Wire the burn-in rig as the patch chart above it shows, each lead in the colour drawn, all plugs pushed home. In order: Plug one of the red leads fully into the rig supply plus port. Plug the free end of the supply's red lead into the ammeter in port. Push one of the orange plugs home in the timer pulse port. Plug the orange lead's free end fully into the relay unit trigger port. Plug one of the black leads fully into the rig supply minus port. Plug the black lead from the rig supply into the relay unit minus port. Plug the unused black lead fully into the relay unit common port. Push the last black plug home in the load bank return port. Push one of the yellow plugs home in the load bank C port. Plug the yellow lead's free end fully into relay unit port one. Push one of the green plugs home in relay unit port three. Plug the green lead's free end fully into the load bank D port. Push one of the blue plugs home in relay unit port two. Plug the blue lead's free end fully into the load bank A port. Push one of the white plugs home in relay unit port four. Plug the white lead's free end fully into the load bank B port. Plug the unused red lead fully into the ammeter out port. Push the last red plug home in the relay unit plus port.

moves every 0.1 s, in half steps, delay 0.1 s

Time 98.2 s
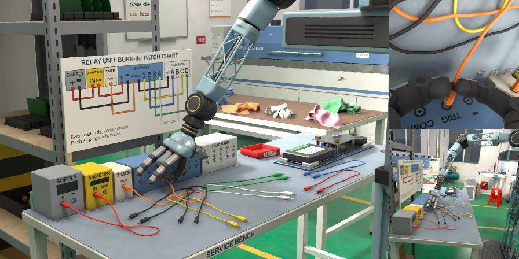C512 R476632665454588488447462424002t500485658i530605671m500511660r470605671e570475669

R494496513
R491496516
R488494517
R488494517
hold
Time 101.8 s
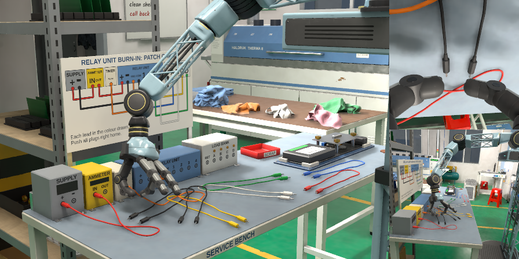C512 R459627611499593464583481447023t500476658i530624657m500522660r470625657e540482653

R500514500500498500500
R499530502t500502500m500499500
R500544500500496500500t500501500
R499548502500496500500t500504498i500498502m500493497r500496504
R503546499t500502500i500501500m500498500r500500501
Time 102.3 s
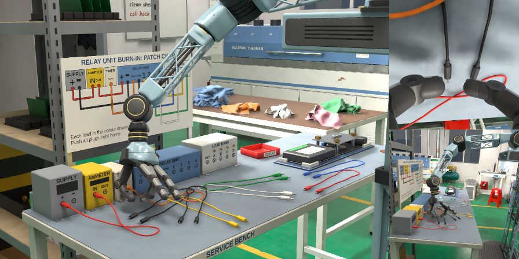C512 R458632611499593464583481448021t500477658i530624657m500521660r470625657e540487652

R500536500t500503499i500499502m500495498r500498502
R500524500t500499501i500501500m500501502r500501499
R500516500t500501500i500499501m500498500
Rt500500501i500500499m500502502r500502498
Rm500501501
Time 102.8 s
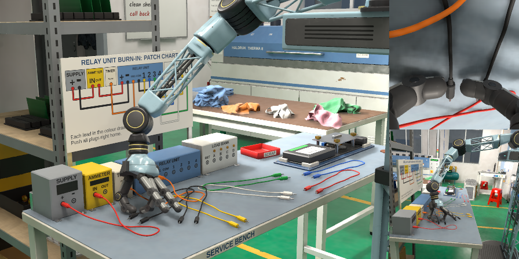C512 R459640610500593464584480449015t500479657i530624657m500517659r470623659e539494649

Rt500501501m500499501
Rt500504501m500495500
hold
Rt500504501m500495500
Rt500504500m500495500
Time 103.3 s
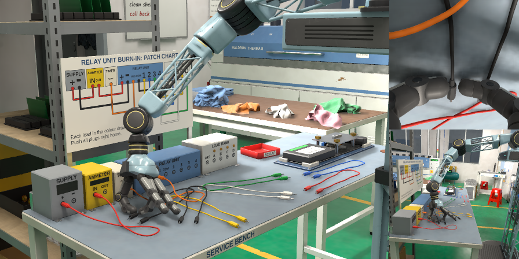C512 R458641611500593464584481449008t500483658i530619662m500514660r470622659e539494649

Rm500495500
Rt500500499m500496498r500502498
Rt500505497i500502498m500489493r500499501
Rt500509494i500498501m500483488r500495504
Ri500495504r500492506
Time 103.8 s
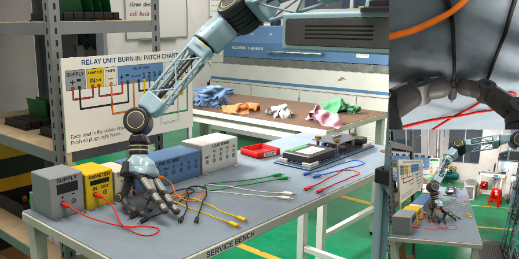C512 R459641611500593464584481449005t500484658i530619662m500512661r470622660e539494649

Rt500510493i500495504m500482487r500491507
R500500500i500496503m500482488r500492506
R500498500r500492505
R501494503t500507495i500497502m500487491r500493504
R504490506t500504497i500497502m500492495r500494504
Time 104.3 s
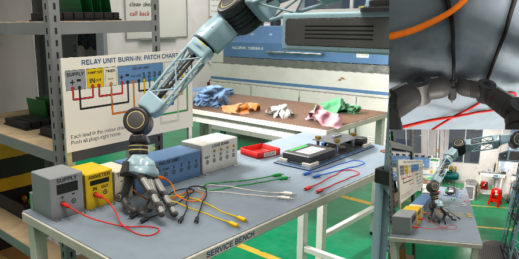C512 R459640611500593464584481449004t500484658i530610669m500512660r470610669e539494649

R511488516r500493504
R517486525499500497500t500505497
R520486533497500497500r500498501
R521484536496500494500r500498501
R519478532493500490500
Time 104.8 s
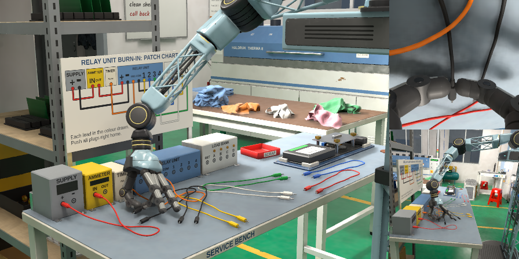C512 R461638615501593464584480449005t500483658i530608671m500511660r470600674e542492652

R514470524491500490500
R509470515493500490500
R505474509t500507496m500490495r500499500
R501484503500498496500t500505497m500493496r500498500
Rr500498501
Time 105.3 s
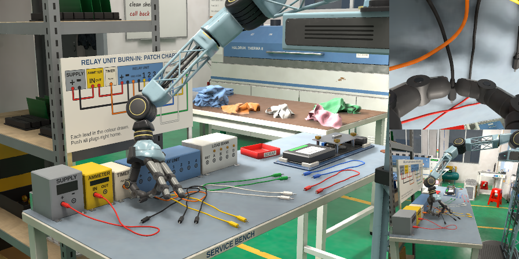C512 R465631621507591459582472450005t500483658i530608671m500511660r470599675e545490654

R500500500498500499500r500496501
hold
hold
hold
R500484496500504500500
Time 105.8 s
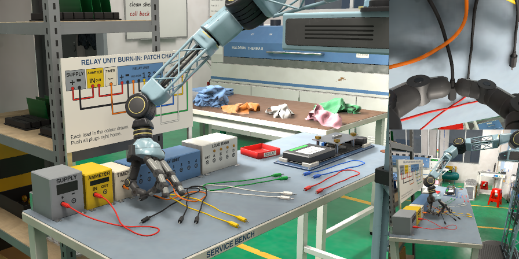C512 R465630621508591459582470451005t500483658i530608671m500511660r470594676e545490654

R496468489500510500500
R477452477502532501500
R458450466503554499500
R444458464503568499500t500506496m500492496r500501500
R443472466502570501500t500507496m500490495
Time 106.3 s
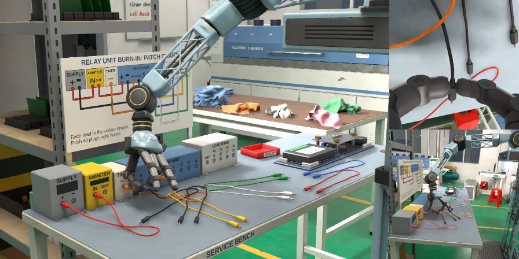C512 R460622617499591459570471435005t500483658i530608671m500511660r470594676e545481656

R444484469504570502500t500508495m500489494
R445488471504570502500t500509494m500487492
R447490472504568502500t500510494m500485491
R450494476504566500500t500512493m500483490
R451496476504562500500
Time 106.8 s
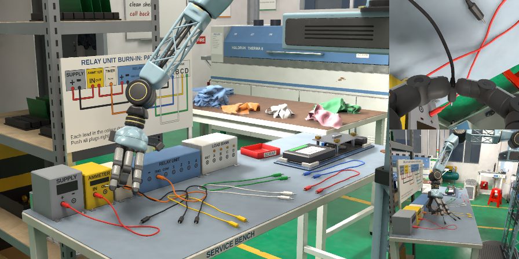C512 R446618609476592469519473406004t500484658i530608671m500511660r470595676e533465647

R453498477504558500500t500513492m500482489
R454500480503556499500
R455504483503554497500
R455508483503552497500
R453518484505552498500
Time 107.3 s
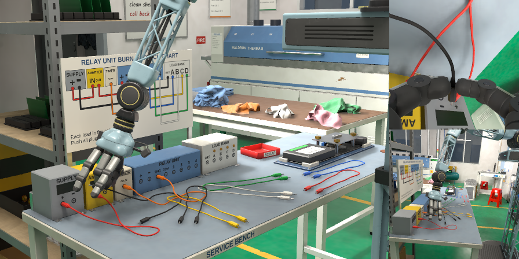C512 R434618605466593486469475408004t500484658i530608671m500511660r470595676e513453623

R454532486505554498500
R458544490503550497500
R470548498503538499500
R485544504504524500500
R496532505504512502500
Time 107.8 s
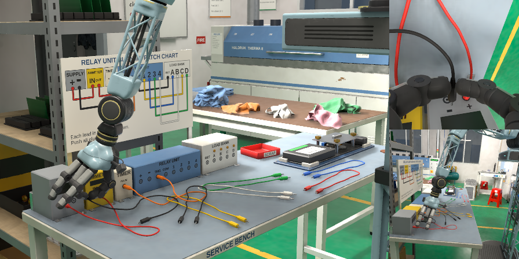C512 R423625602465594502434477429004t500484658i530608671m500511660r470595676e498457595

R497516501502504501500
Rm500483490r500499500
R502502501t500509495m500488494r500498501
Rt500507496m500492496
Rt500506496m500491496
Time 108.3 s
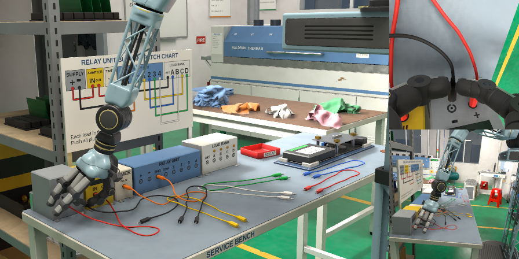C512 R422630603465593505430477433004t500484658i530608671m500512660r470594676e496461591

Rm500491495r500501500
hold
hold
R496500505
R492500509
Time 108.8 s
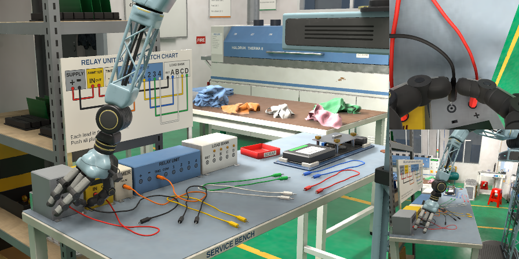C512 R422630603465593505430477432004t500484658i530608671m500512661r470595677e496461591

R488500512
R486498511
R489500510
R492502509
R492502509498498499500
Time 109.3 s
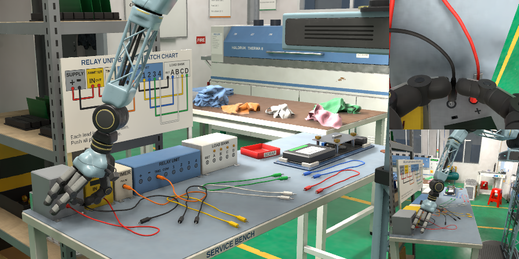C512 R419630606465594505430477432004t500484658i530608671m500512661r470595677e496463592

R491500511496496498500
R495498511497496497500
R495496511t500507496m500489493
R492496509t500508495m500486492
Rt500509495m500485491
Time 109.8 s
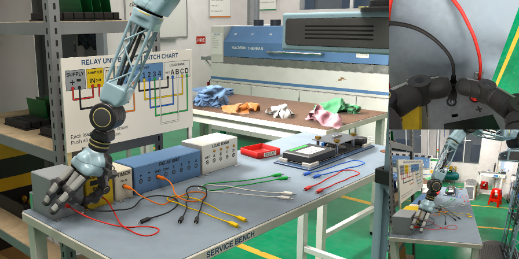C512 R418630607467594503431478431004t500484658i530608671m500512661r470595677e497465596

R494500508t500510494m500483489
Rt500511493m500481488
R498498505t500512493
Rm500480487
hold
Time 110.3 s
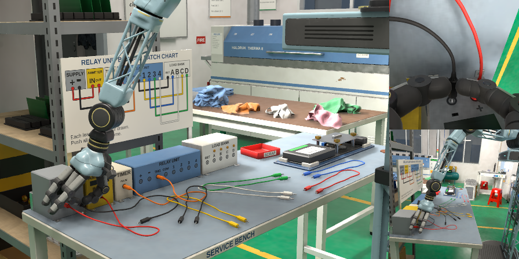C512 R417630608467594503431478431004t500485658i530608671m500512661r470595677e497466596

hold
R502498501
R506498496
R511498490t500510494m500482489
R515500485t500507496m500488493r500499500
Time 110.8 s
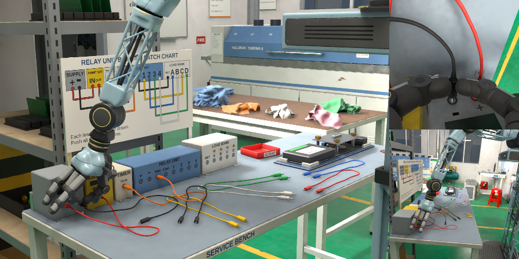C512 R418630608466594503431478431004t500485658i530608671m500512661r470595677e497465596

R513500486t500505496m500490494
R508500491
hold
Rt500506497r500501500
hold
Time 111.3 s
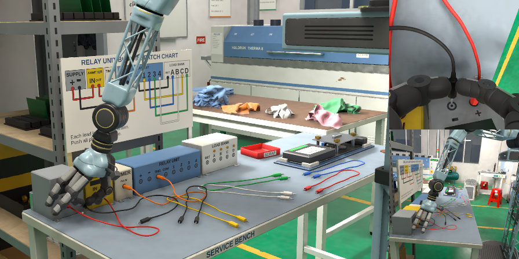C512 R420630605466594503431478431004t500484658i530608671m500512661r470593677e497463595

hold
R512490492500496500500
R528482486503490499500
R560478492505478498500
R591486507509468500500
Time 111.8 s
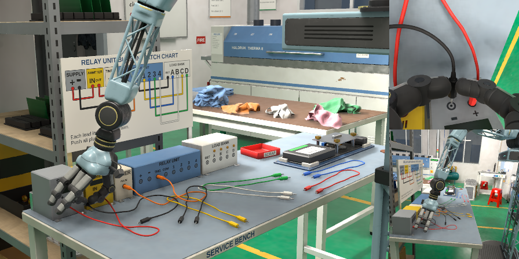C512 R423628603467594502434479428004t500484658i530608671m500512661r470595677e497460595

R606498531512460499500t500507496m500489493
R607510545512458499500t500508495m500487492
R595522546509464500500t500509495m500485491
R583532541507472499500t500511494m500483490
R551542527504484500500t500512493m500482488
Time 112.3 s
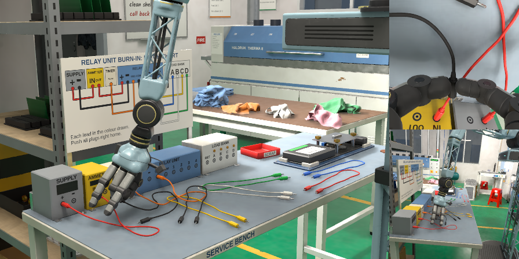C512 R449630611467594500461486409004t500484658i530608671m500512661r470594677e503453606

R519546511t500512492m500481487
R504544500t500511493m500483489
R500532500t500507495m500488493r500499500
R502518501t500506496m500491494
R499508502m500490495
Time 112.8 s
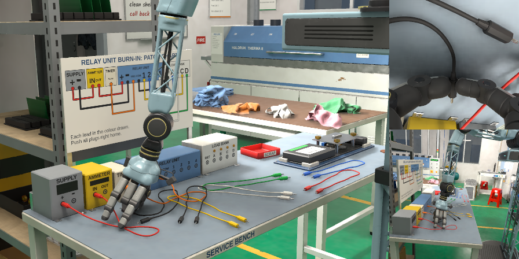C512 R453640614467594500466488407004t500484658i530608670m500512661r470594677e504462610

Rt500503498i500504497m500494496r500508496
R500504500t500497499i500508494m500503498r500520489
Rt500492501i500515488m500509499r500523486
Rt500491501i500513489m500510500r500520487
R500500500500500500500t500494500r500513490
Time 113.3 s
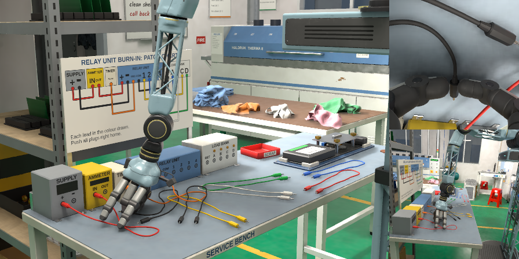C512 R453640614467594500465488407013t500480658i530619662m500517659r470613666e504463610

Rt500497500r500508493
Rm500501500r500503497
R500498500r500505496
R500490500
R499480502
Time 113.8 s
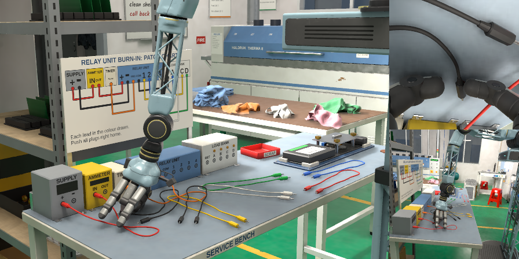C512 R453640614467594500465488407023t500476658i530624657m500522660r470623659e504463610

R499458502r500501499
R500442500
R501440498
R500452500
R499472502
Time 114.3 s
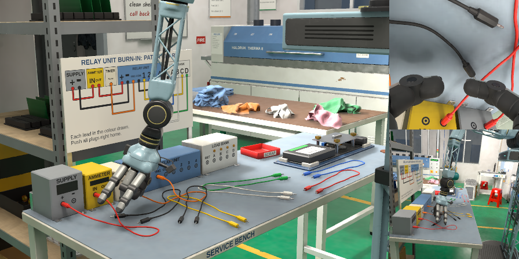C512 R453629613467594500465488407023t500476658i530624657m500522660r470624657e505453610

hold
hold
hold
R500490500500490500500
R499484497500478500500
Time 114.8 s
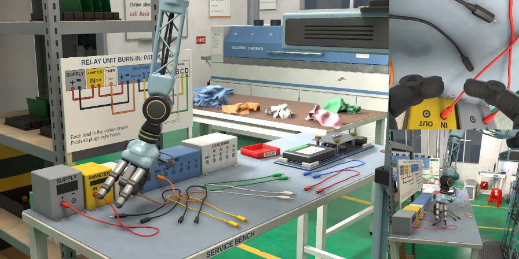C512 R453626614467594500466488407023t500476658i530624657m500522660r470624657e505450610

R495486491500462500500
R490498483498448499500
R487508479498442499500
R488512484497448501500
R491512485499462502500
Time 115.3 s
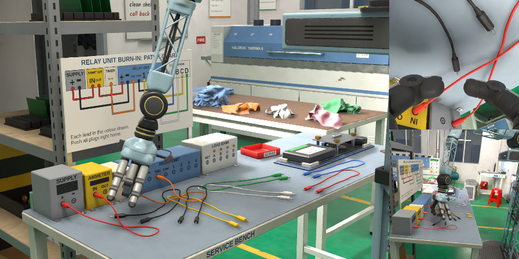C512 R451625610470595488504488401023t500476658i530624657m500522660r470625657e514452624

R491510490499478502500
R495506491497490501500
hold
R502500501
R501500498500500500500
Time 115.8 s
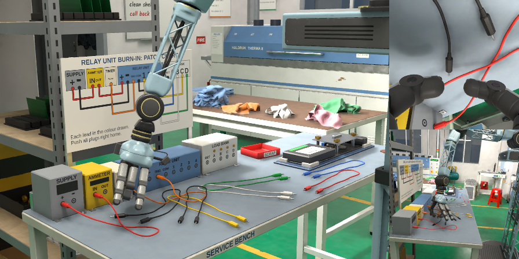C512 R450627608472594483518487403023t500476658i530624657m500522660r470625657e520460634

hold
hold
R502514501
R504530500t500502500m500499500
R504546500t500501499
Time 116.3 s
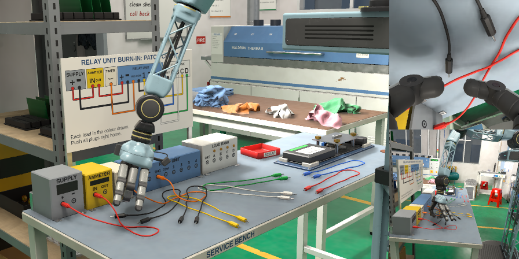C512 R450629608472594483518487403023t500476658i530624657m500522660r470625657e520460634

R502550501t500505498i500497503m500493497r500497503
R502546501t500502500i500501500m500498500r500500499
R500536500t500503499i500499501m500495498r500499501
R500522500t500499501i500501499m500501502r500502498
R500516500t500501500m500498500r500501500
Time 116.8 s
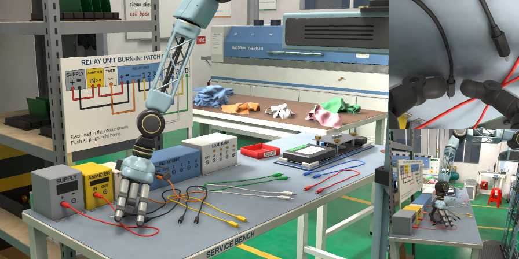C512 R450640608472594482518487403014t500479657i530623658m500517658r470624658e520471634

Rt500500501m500502502r500500499
Rm500501501r500501499
R501502498500498500500
hold
Rt500498502
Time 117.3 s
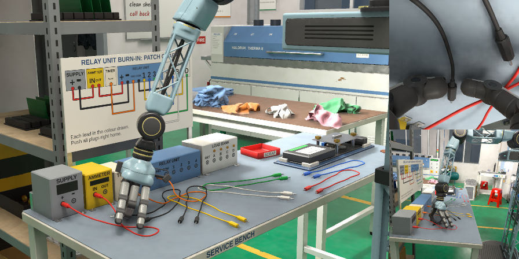C512 R450641608472594483519488403015t500480657i530624657m500518660r470625656e519472633

hold
R501504498
Rt500502501m500496500
Rt500504501m500495500
Rm500495500
Rt500503501m500495500
